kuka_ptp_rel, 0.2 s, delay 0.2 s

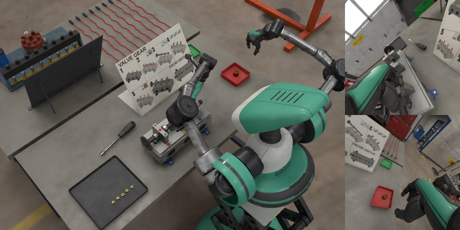R joints 110 87 -75 114 -103 86 -140, 473 -399 249, 0 0 -100, 97 -25 0, 23, tips 15 21 125, 15 73 125, 6 44 74, -10 40 66, -21 39 59. L joints 121 -3 -110 69 105 -114 157, 492 -2 155, 0 0 -100, 6 -100 0, 4, tips 18 -31 106, 19 -56 109, 6 -44 74, -10 -40 66, -21 -39 59. Torso joints 225. Base. Camera -263 698 1404, 47 -38 -80, -65 -76 -2

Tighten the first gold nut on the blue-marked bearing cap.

R: PTP_REL {A1 0.01, A2 -0.09, A3 -0.01, A4 -0.07, A5 -0.02, A6 0.03, A7 0.01}
R: GRIP(22.6)
L: PTP_REL {A1 0.06, A2 0.06, A3 -0.01, A4 0.21, A5 -0.11, A6 0.14, A7 0.02}
L: GRIP(0.0)
L: SET_thumb({thumb_x 0.9, thumb_y -5.4, thumb_z -2.5})
L: SET_index({index_x 1.8, index_y 4.2, index_z -2.0})
L: SET_middle({middle_x 0.0, middle_y 0.1, middle_z -1.6})
L: SET_ring({ring_x 0.0, ring_y 0.0, ring_z -1.0})
L: SET_little({little_x 0.6, little_y 0.0, little_z -1.7})
